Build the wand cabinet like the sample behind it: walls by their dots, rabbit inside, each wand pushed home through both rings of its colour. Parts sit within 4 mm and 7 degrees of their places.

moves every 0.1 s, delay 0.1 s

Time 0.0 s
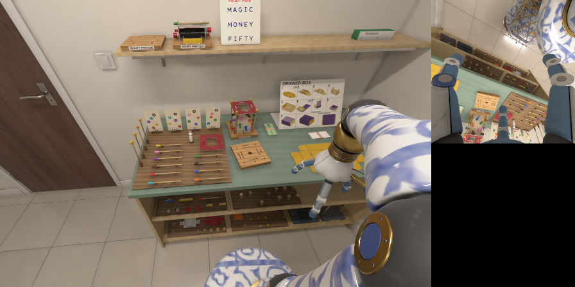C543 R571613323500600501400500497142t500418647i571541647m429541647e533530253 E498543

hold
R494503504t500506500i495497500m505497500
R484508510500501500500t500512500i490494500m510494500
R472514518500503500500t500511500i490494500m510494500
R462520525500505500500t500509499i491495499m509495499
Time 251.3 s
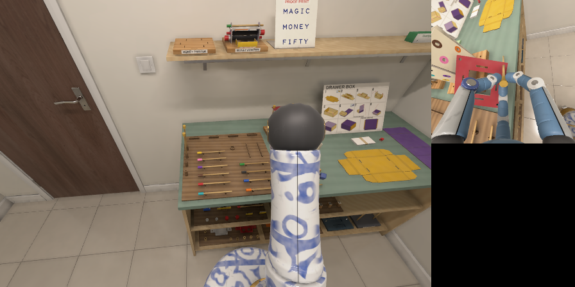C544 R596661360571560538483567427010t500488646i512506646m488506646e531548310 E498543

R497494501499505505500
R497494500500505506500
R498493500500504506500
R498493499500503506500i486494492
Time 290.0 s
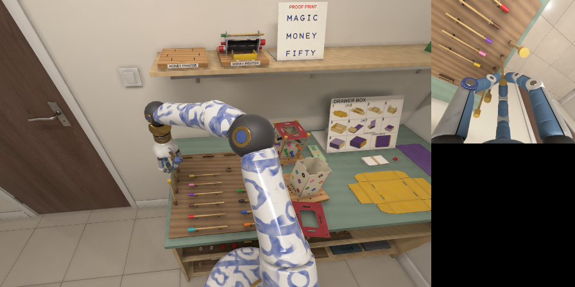C544 R452641365500600496401499487010t500487646i511506647m489507646e516562321 E498543

Rt500506497i494495496m504497498
Rt500501499i499499499m501499499
Rt500499500i501500500m499500500
Rt500499500i501501500m499501500
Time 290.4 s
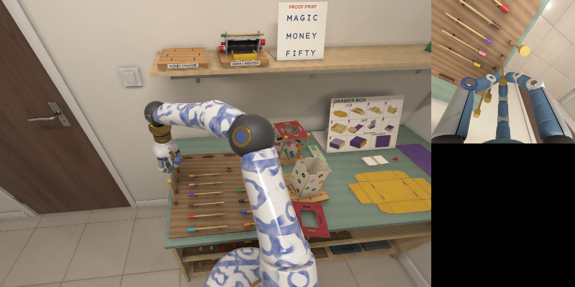C544 R452641365500600496401499487012t500486647i512506647m488507646e516562321 E498543

Rt500498500i501501500m498501500
Rt500498500i502501500m498501500
Rt500494500i507504500m494503500
Rt500491499i509505499m492505500
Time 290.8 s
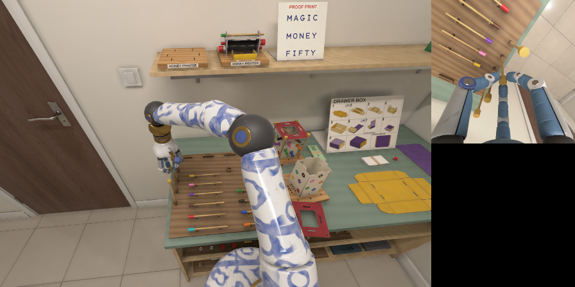C544 R452641365500600496401499487018t500483647i515508647m485509646e516562321 E498543

Rt500492499m493504500
Rt500495500
hold
hold
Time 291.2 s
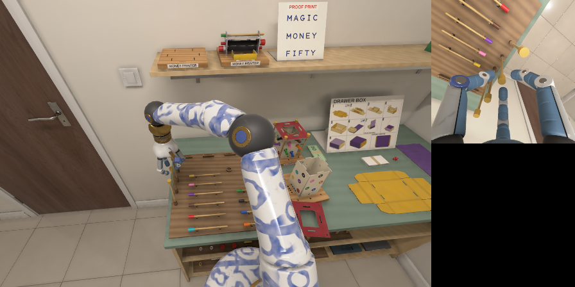C544 R452641365500600496401499487034t500475646i522512646m479512646e516562321 E498543

R500497500
R500489500
R501483499
R501483499
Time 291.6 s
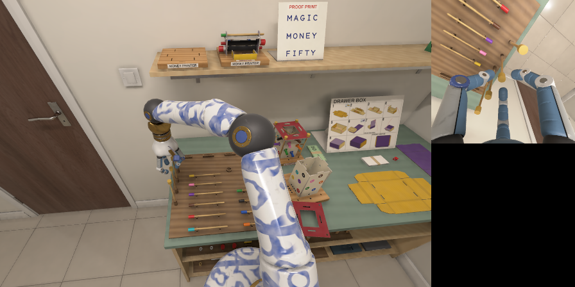C544 R452637365500600496401499487035t500474647i522512646m478513646e516560320 E498543

R500487500
hold
R500498500
hold
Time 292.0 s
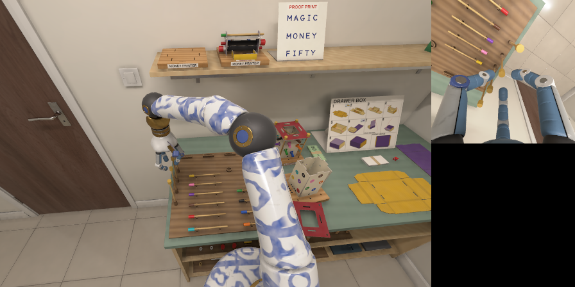C544 R452633365500600496401499487035t500474647i522512646m478513646e516560319 E498543

hold
Rt500499501i501501501m499501501
Rt500489504i509506504m490506504
Rt500472505i526515505m474515505
Rt500455501i540523501m461522501
Rt500459497i539523496m461522496
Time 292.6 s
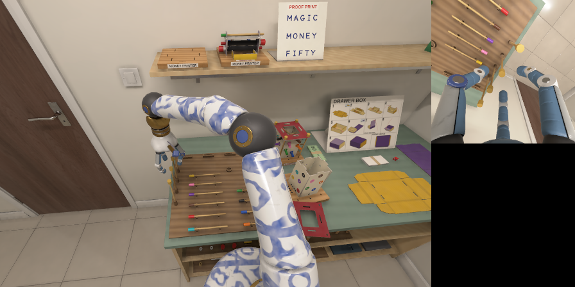C544 R452633365500600496401499487088t500447652i545526652m455526652e516560319 E498543

Rt500472495
Rt500486496m487508496
hold
hold
